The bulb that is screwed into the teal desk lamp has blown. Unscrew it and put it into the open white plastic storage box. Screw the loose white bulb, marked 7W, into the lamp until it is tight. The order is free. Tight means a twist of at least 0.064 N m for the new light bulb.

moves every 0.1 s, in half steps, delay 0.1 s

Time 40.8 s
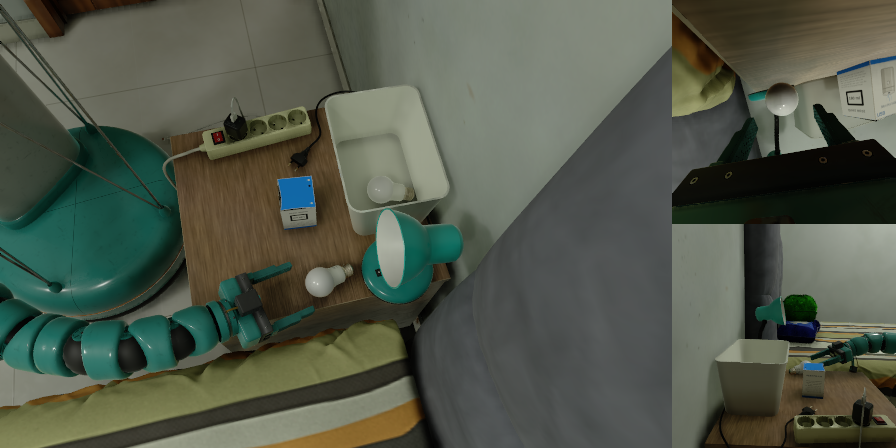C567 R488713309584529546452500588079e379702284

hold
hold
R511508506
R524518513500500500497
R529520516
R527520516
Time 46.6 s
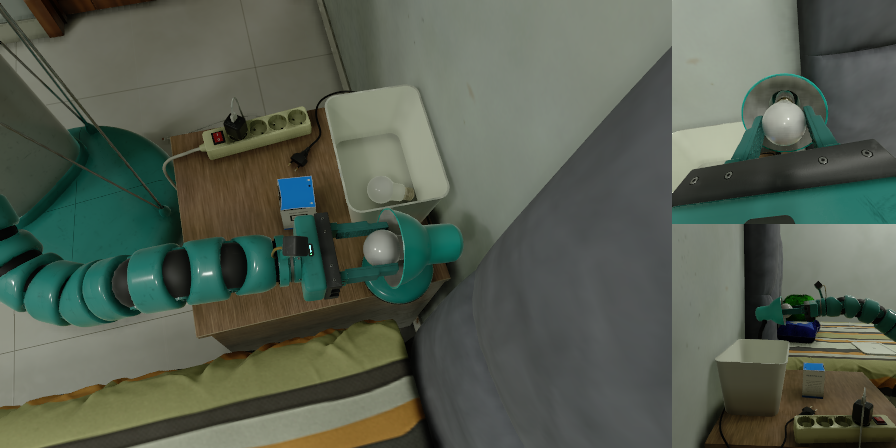C567 R523665311598512517518492402054e410680297

R502502500525506517500
R502502502555510519500
R502502502582516518500
R502500502597518517500
R502500502598518517500
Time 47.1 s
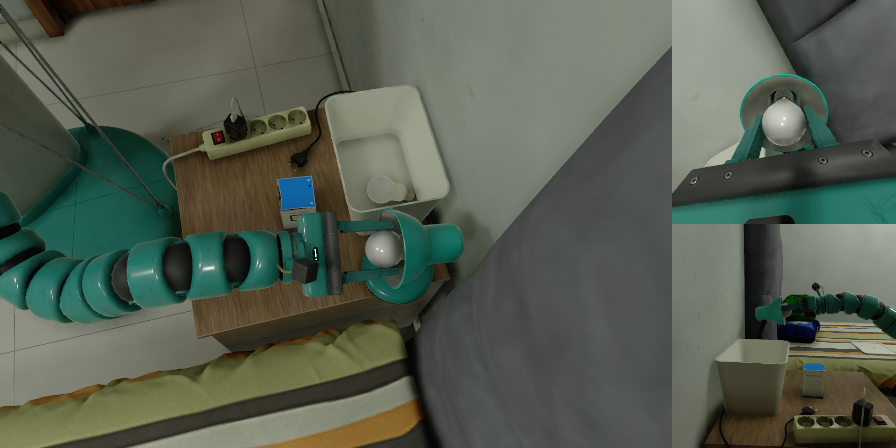C567 R523665311597518516505549413053e411678297

R502500502600518518500
R501500504600520518500
R499500504601520516500
R499500504599518515500
R501498504598518517500
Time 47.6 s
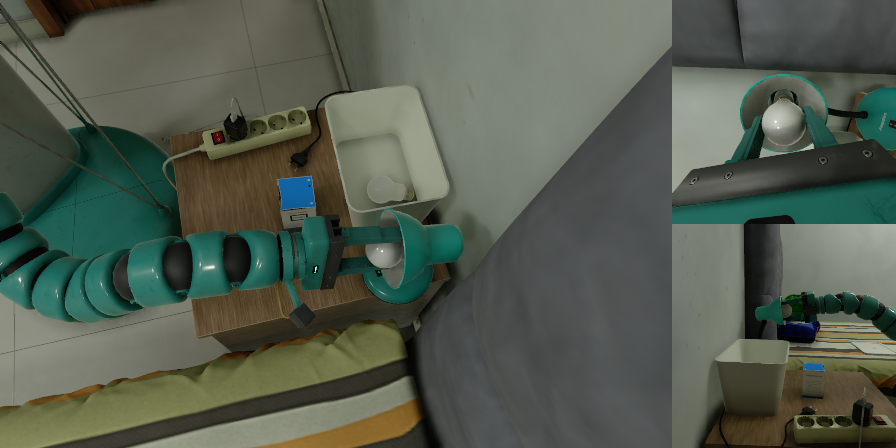C567 R523666311597518516484598488053e412680298

R501498504600518518500
R500498502601520516500
R500498500593518514500e491490492
R500498502558512507500
hold
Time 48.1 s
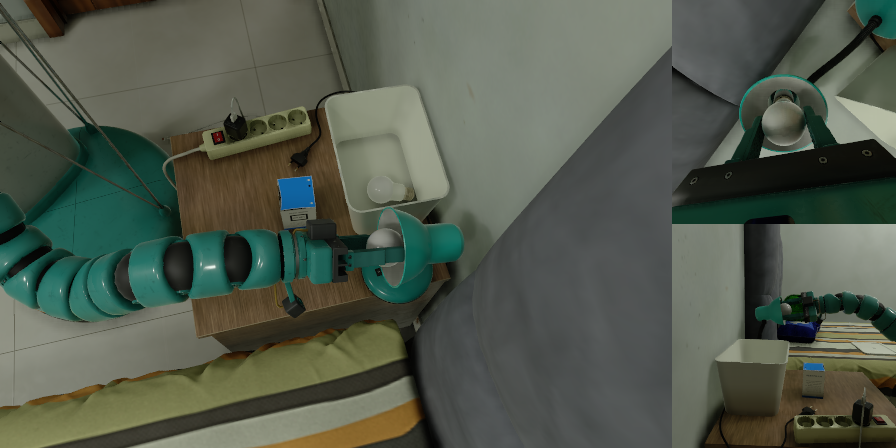C567 R523666311597518516476573564053e412680298

R500498502502500500500
R502498502500500500500
hold
R500498502500500500512
hold
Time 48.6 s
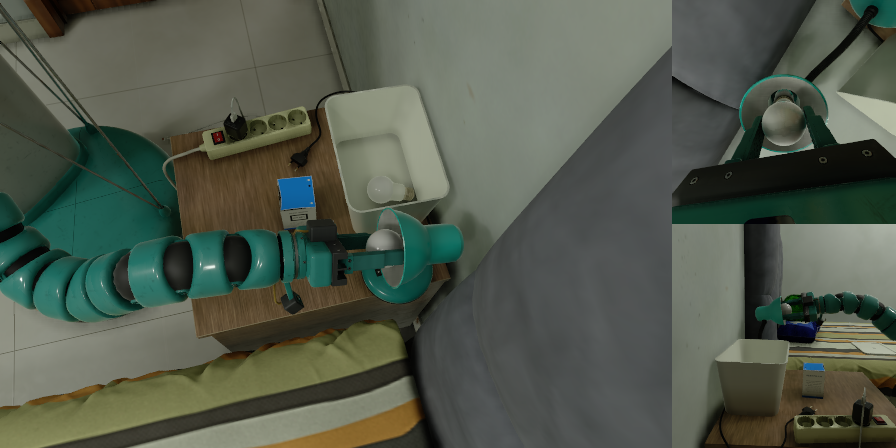C567 R523666311597519516475572565053e412680298

hold
hold
hold
hold
R500498502494500499500
R500498502463494493500
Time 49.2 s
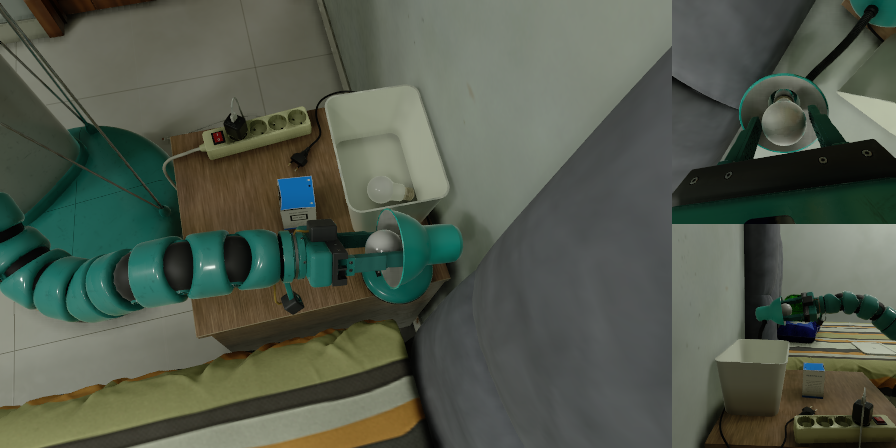C567 R523665311597519516476572565065e412680298

R500498502423486487500
R500498502403480485500
R500498502399480484500
R498498502400482482500
R498498502400480482500
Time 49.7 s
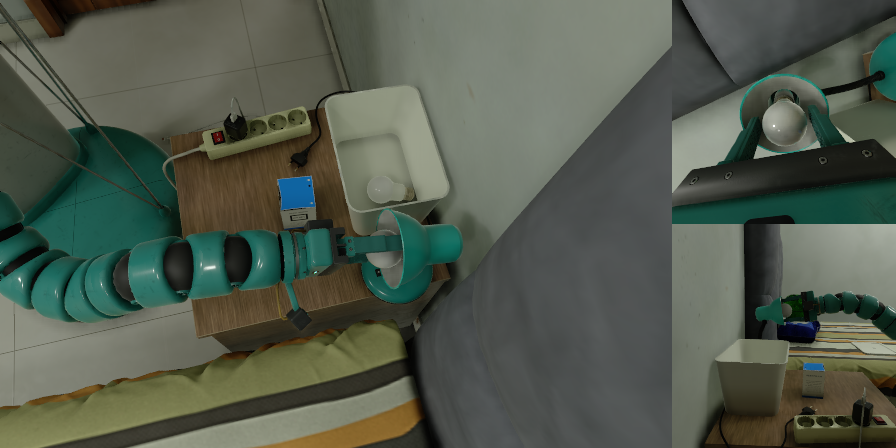C567 R523666311597519516482598495065e411679298

R500498502400480482500
R500496502400482482500
R500498502400482482500
R500498502399480484500
R500498502399480484500
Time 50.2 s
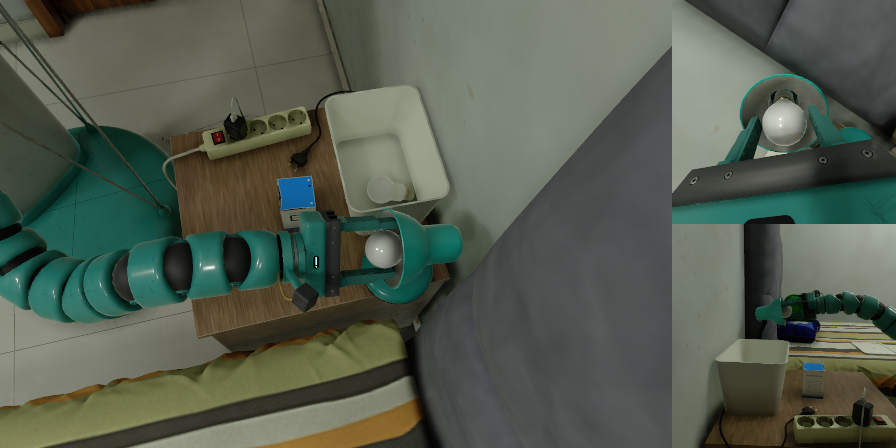C567 R523666311597518516504554416065e411679297

R500498502400482482500
R500498502400482482500
R500498502399482484500
R500498502399480484500
R500498502400480482500e496496497
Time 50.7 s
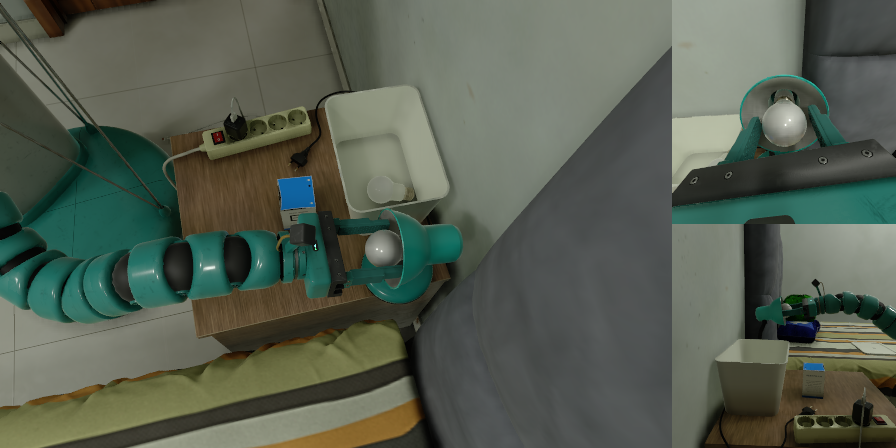C567 R523666311597519516522463410065e411678297

R498498500400482482500
R500500500400482482500
R500500502399480484500
R500498502399482484500
R500498502400482482500
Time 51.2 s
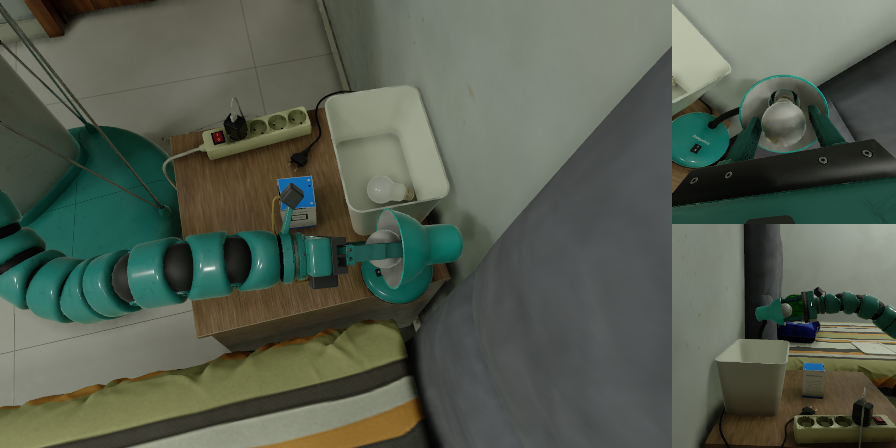C567 R523665311597519517522404482065e411678297

R500500502403482483500
R500498500437488490500
R500498502474494495500
hold
R498500502500500500485
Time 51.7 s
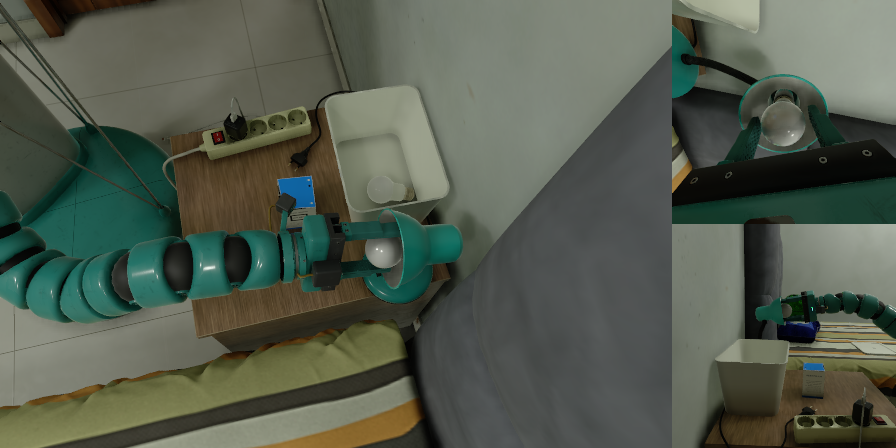C567 R523666311597518517511408539065e411678297

hold
R500498502
hold
R500498502506502501500
R500498502542508506500
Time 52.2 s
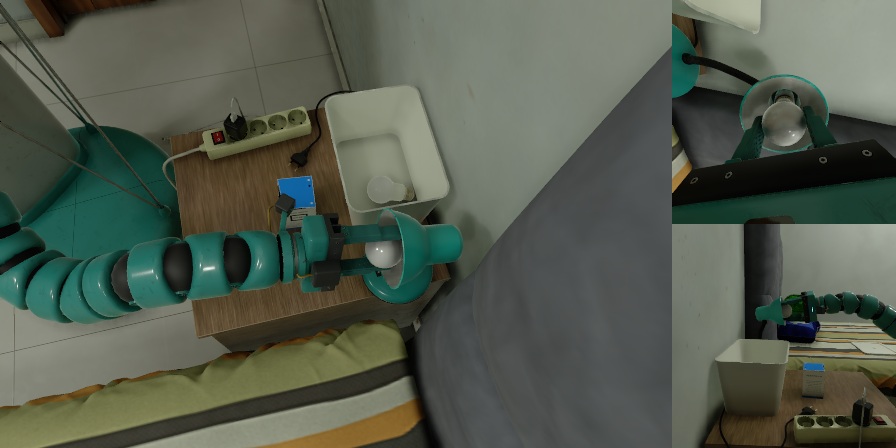C567 R523666311597519516511408538053e411678297

R502498502581516514500e498498500
R502498502602520518500
R500498502607520517500
R500498502607520517500
R502498502609520517500
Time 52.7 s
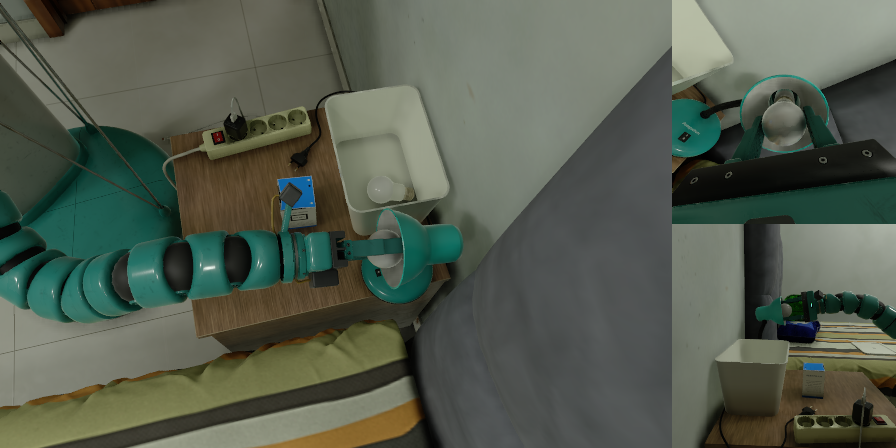C567 R523666311597518516524412459053e411679297

R502498502609520517500
R500498502607520517500
R500498502606520519500
R500498500606522519500
R500498502609522517500
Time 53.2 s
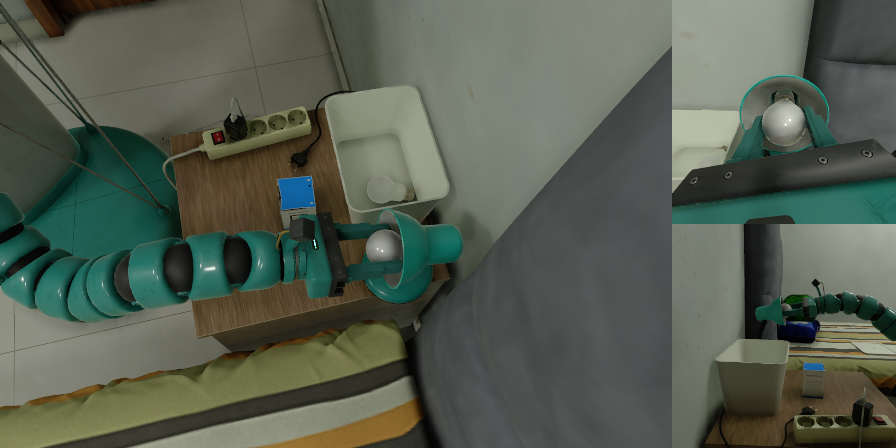C567 R524665311597519517518493402053e413681299

R500500502609522517500
R500498500607520517500
R500498500607520517500e486468479
R500498502608520519500e479458473
R500498500622524522500
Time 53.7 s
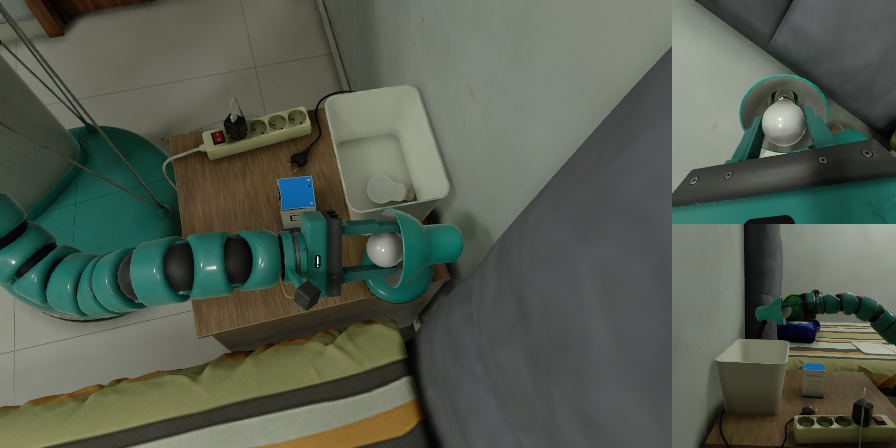C567 R524666312597518517497576435054e412680298

R502496500622524522500
R500496502610522520500
R500496502606522519500
R499496504602520518500
R499498504567512511500
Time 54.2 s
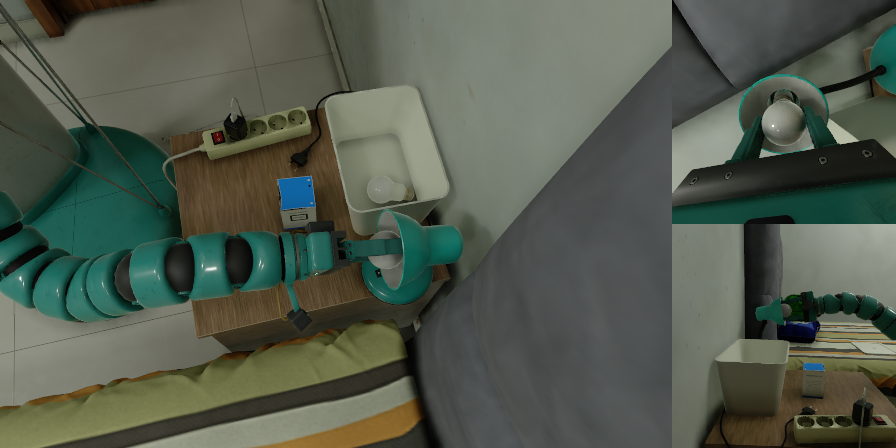C567 R524666311597519516477589538053e412680299

R500498502526506503500
Re493484493
R500498502500500500500
hold
R500498502
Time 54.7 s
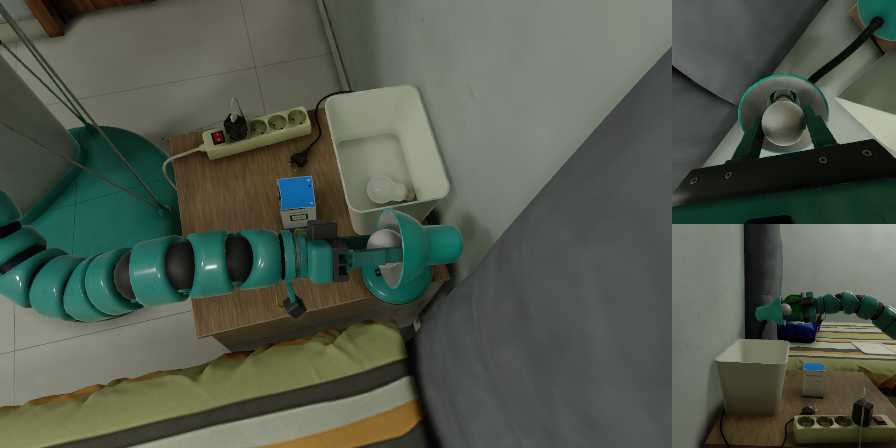C567 R524666311597518516476579557053e412678298

hold
R500498502500500500512
hold
hold
hold
R500498502478496496500
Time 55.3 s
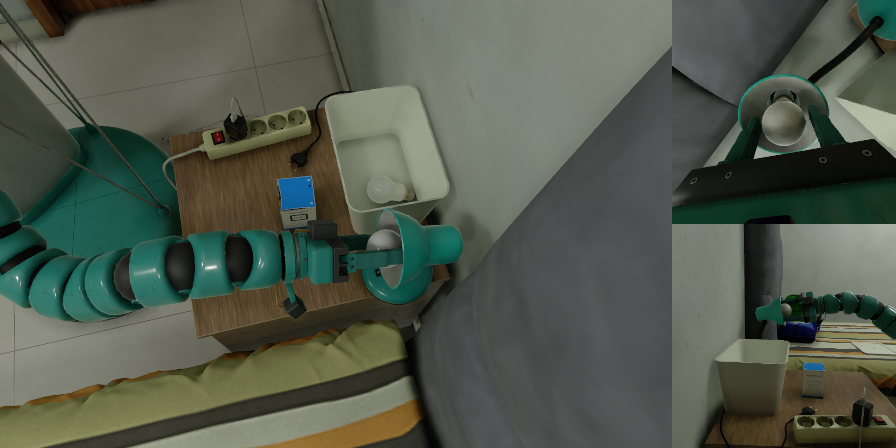C567 R524666311597518516476578557065e412678298

R500498502437488490500
R500498502405482483500
R500498502394480481500
R500498502391480483500
R500498502393480483500
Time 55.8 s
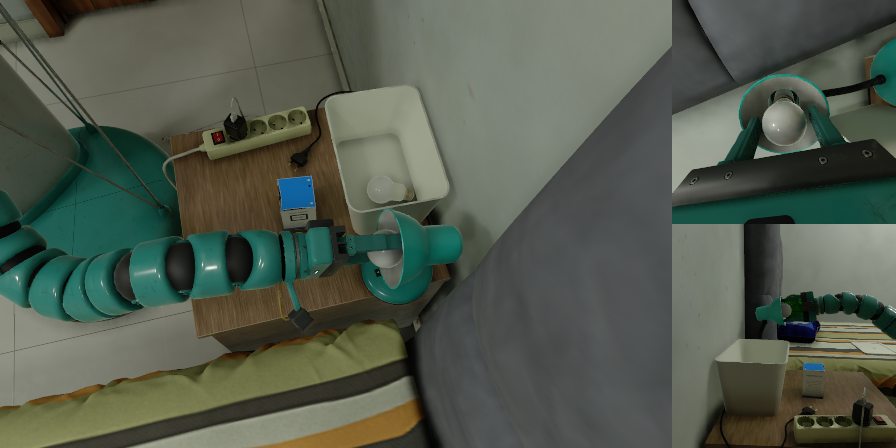C567 R524666311597518516484598489065e412678298

R498498500393480483500
R498500500392480481500
R500498502392480481500
R500498502393480483500
R500498502393480483500
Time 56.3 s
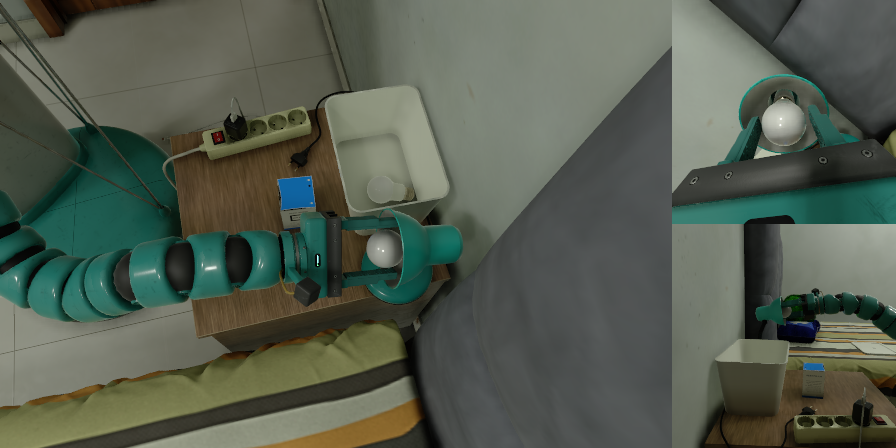C567 R524666311597518516507543410065e411678298

R500498502391480483500
R500498502391480483500
R500498502391480483500
R498498500394480481500
R498498500394480481500
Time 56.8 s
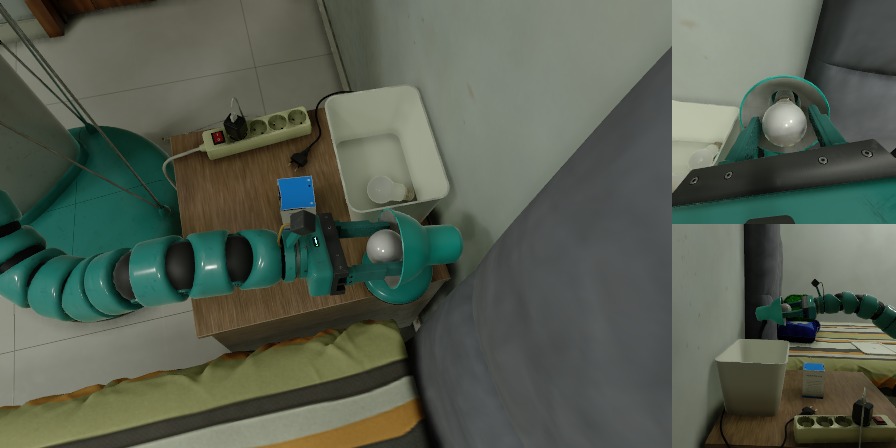C567 R524666311597518516524446419065e411678298

R500500502391480483500
R500498502391480483500
R500498502391480483500
R500498502391480483500
R500498502413484485500
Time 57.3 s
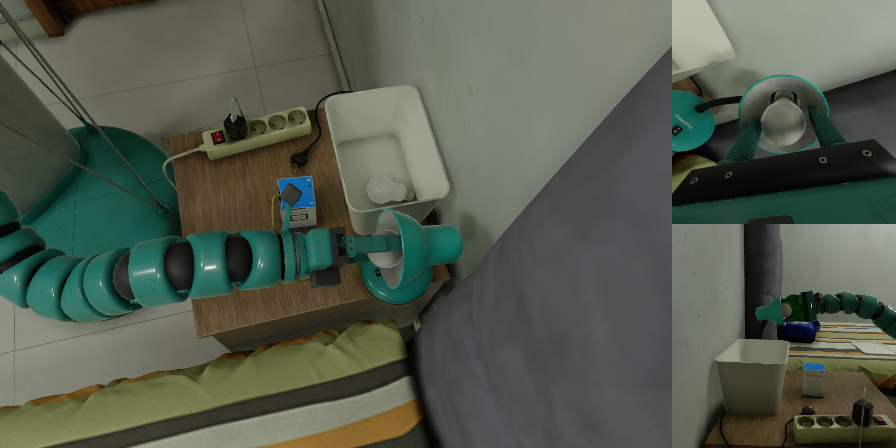C567 R524666311597519516518402507065e411677298

R500498502455490491500
hold
hold
R500498502500502500486
hold
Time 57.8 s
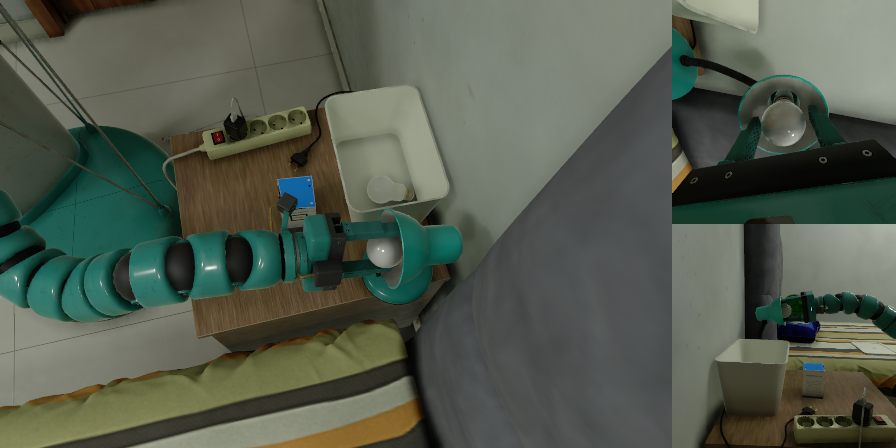C567 R524666311597518516511408537065e411678298

hold
hold
hold
R500498502
R500498502520502504500
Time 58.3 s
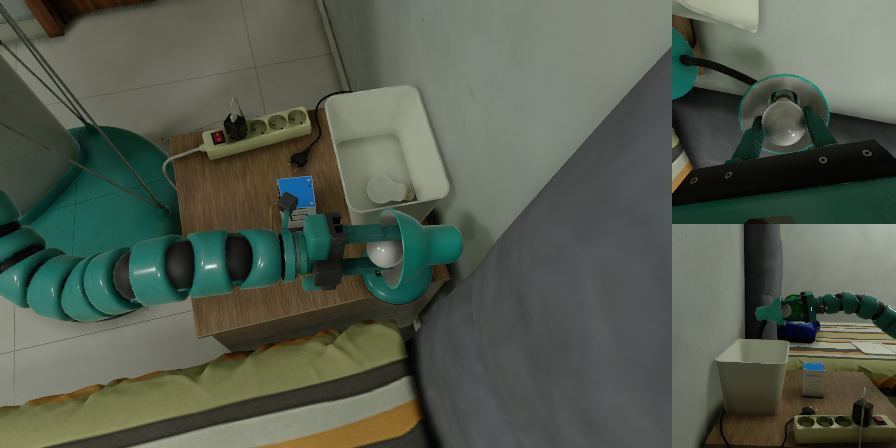C567 R524666311597518515512408537053e411678298

R500498502563510510500
R500498502595518515500
R500498502607522517500
R500498502606520519500
R500498502606520519500
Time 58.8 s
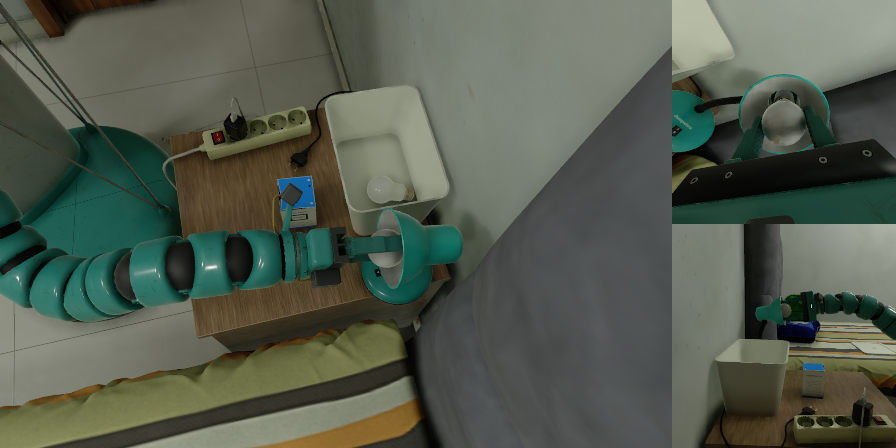C567 R524666311597518516522408467053e412679298

R500498502609520517500
R499498504609520517500
R500498502607520517500
R500498502607520517500
R500498502609520517500
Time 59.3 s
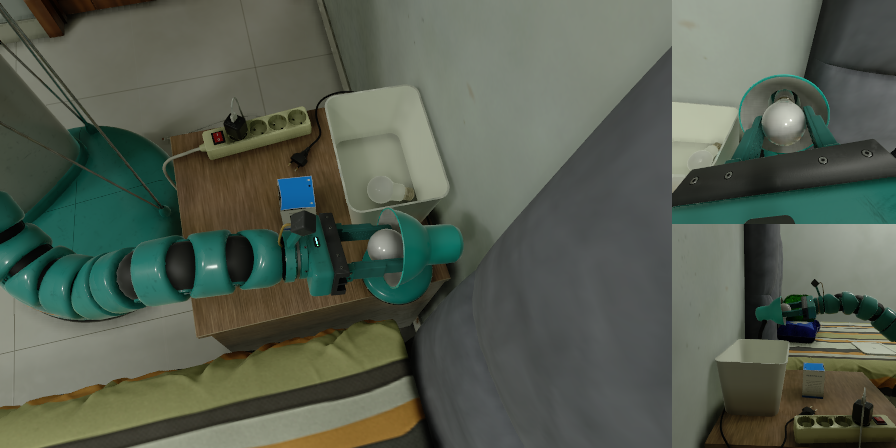C567 R524666311597518516519484403053e413682300

R500498502609520517500
R500498502607520517500e486472477
R500498502607520517500
R500496500622524520496
R500494500622524520500
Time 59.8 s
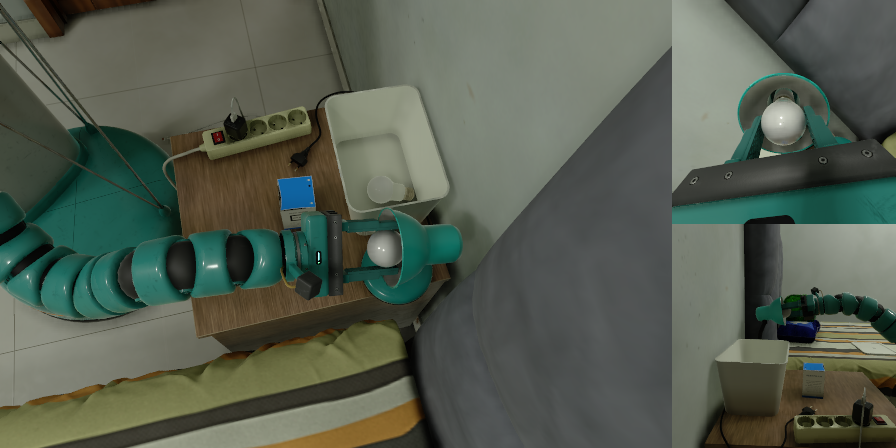C567 R524666311597518516498573431054e413680299

R500496502611520518500
R498496502607520517500
R498498502609520517500
R500498502609520517500
R500498500587516515500
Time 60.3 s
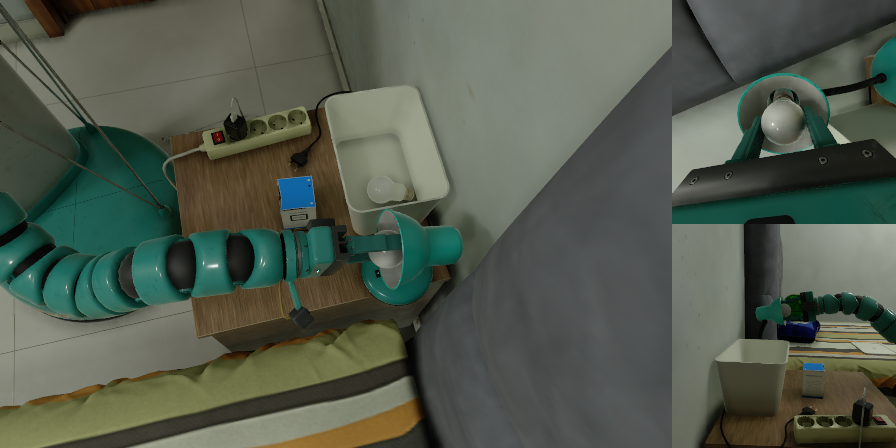C567 R524666312597518516478593531053e414683301

R500500500545510509500
Re478462475
R500500502500500500500
hold
hold
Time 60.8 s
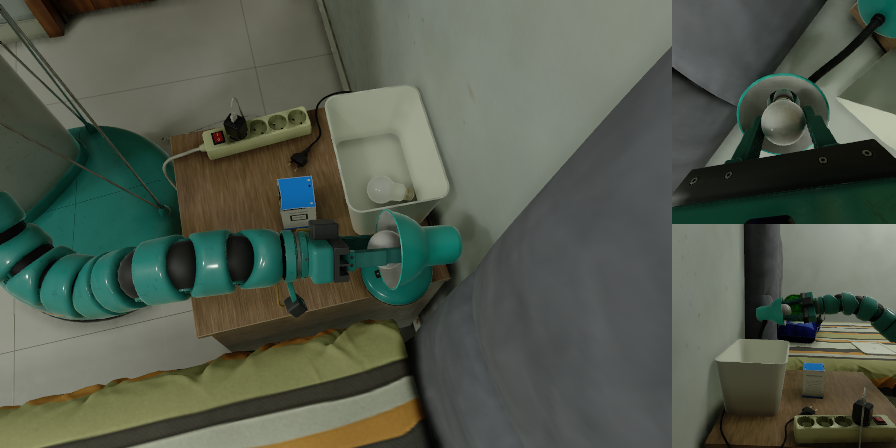C567 R524666311597518515477578558053e412679298

R499496504
Re496492499
hold
R500498502
hold
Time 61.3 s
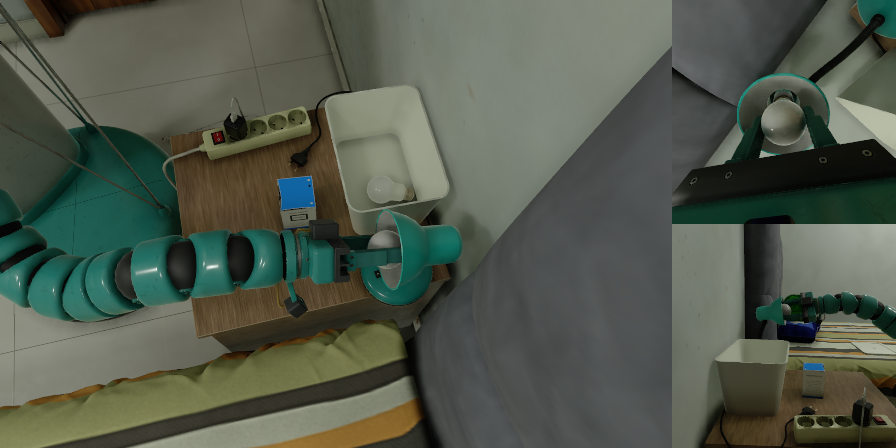C567 R524666311597518515476578558053e412678298

R500498502500500500512
hold
hold
hold
R500498502480496496500
R500498502437488490500
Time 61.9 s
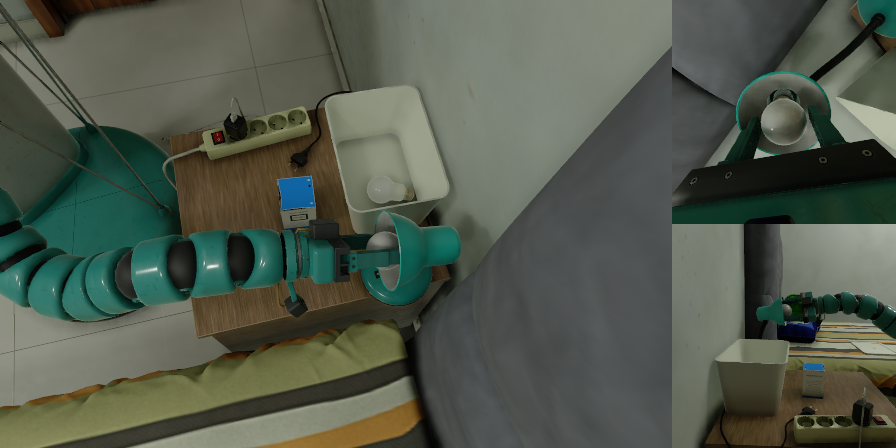C567 R524666311597518516476581553065e412678298

R500498502405482485500
R500498502393480483500
R500498502392480481500
R500498502392478481500
R500498502391480483500
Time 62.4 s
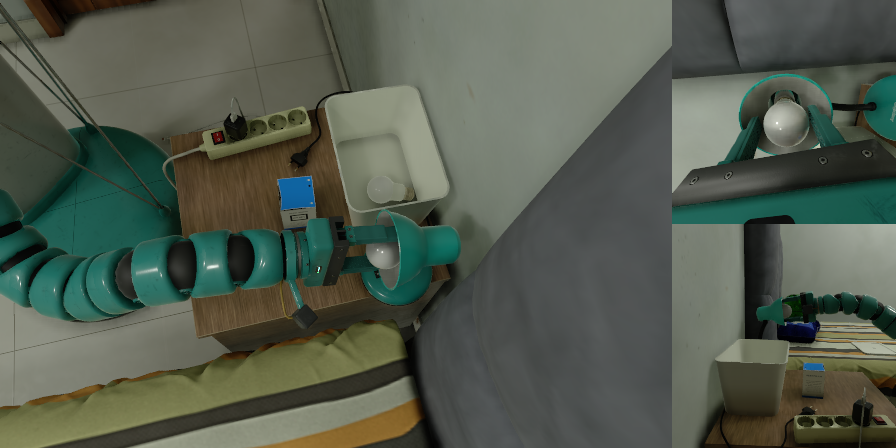C567 R524666311597518516490591461065e412678298

R498498502391480483500
R498498502391480483500
R500498502392480481500
R500498502392480481500
R500500502393480483500
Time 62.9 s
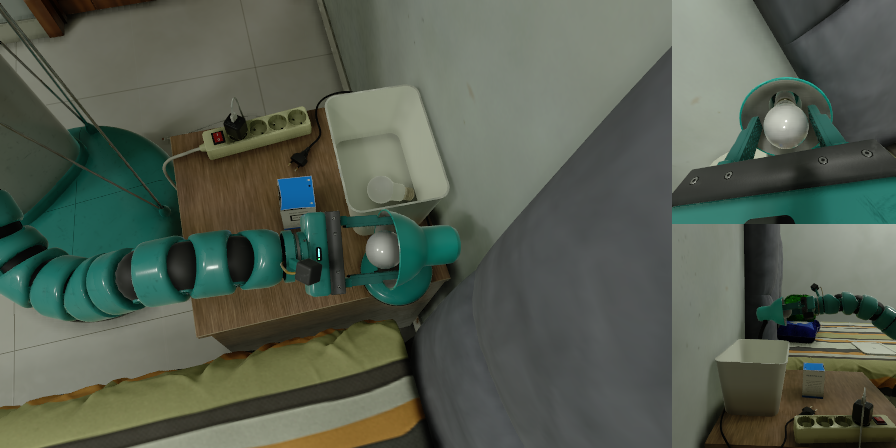C567 R524666311597517516513515402065e412678298

R500498502393480483500
R500498500392480481500
R500498500392480481500
R500500502392480481500
R500498502392480481500
